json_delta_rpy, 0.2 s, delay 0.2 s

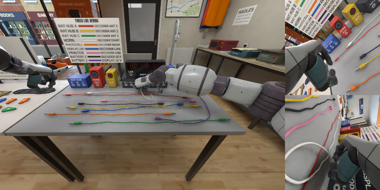R 937 12 23, 67 4 -74, 1 100 7, 0, tips 24 45 133, 27 73 135, 9 55 80. L 701 496 149, 10 26 -96, -100 1 -10, 5, tips 24 -40 133, 26 -77 135, 9 -54 93. Base. Head 0 33. Camera 268 0 395, 84 0 -55, 0 -100 0

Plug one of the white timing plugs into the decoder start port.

{"right": {"position": {"x": -1.8, "y": -3.0, "z": 17.7}, "rotation": {"roll": -1.0, "pitch": 0.2, "yaw": -0.2}, "thumb": {"thumb_x": 0.1, "thumb_y": -1.0, "thumb_z": 0.6}}, "left": {"grip": 0.05}}
